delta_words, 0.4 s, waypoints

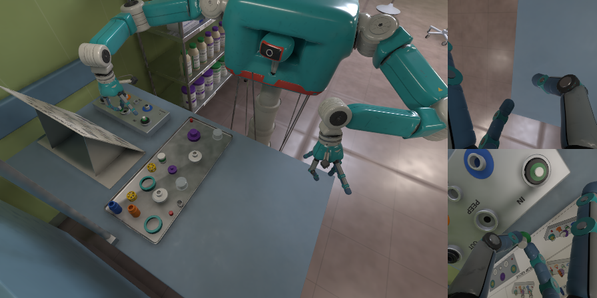R -395 597 640, 0 100 -1, -48 -1 -88, 8, tips 0 -9 124, 86 0 116, 0 12 124, -90 0 114. L 339 584 334, 16 92 -36, -95 4 -32, 36, tips 0 25 124, 96 0 108, 0 -24 123, -96 0 108. Base. Camera 1578, 3 81 59, 100 -3 0

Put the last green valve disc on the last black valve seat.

R left 111 down 5 away 95 ccw 17 tipleft 1 close 8t500504498i504500497m500494498r500500500 L near 1 open 1i499500500m500499500
